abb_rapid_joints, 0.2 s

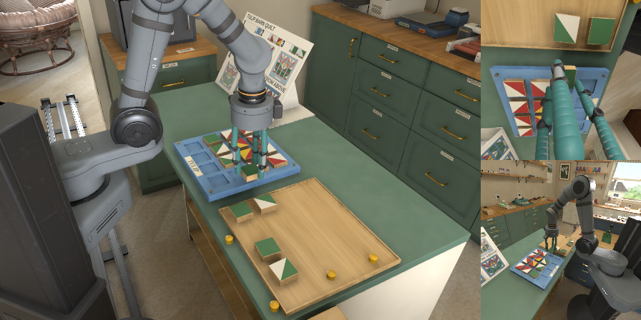R joints 38 15 11 130 -12 45 23, 345 -306 71, 0 -1 -100, -100 -6 0, 54. Torso joints 732. Base. Camera -411 -568 671, 76 29 -58, 36 -93 0
MoveAbsJ [37.6,14.9,10.9,130.0,-12.0,45.2,22.6], vmax, fine, tool0;
g_MoveTo 53.7;
Set_torso [732.3];
Set_base [0.0,0.0,0.0];

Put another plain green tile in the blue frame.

MoveAbsJ [33.1,14.7,10.3,132.2,-11.3,43.7,27.8], vmax, fine, tool0;
g_MoveTo 43.9;
Set_base [0.1,0.1,0.0];
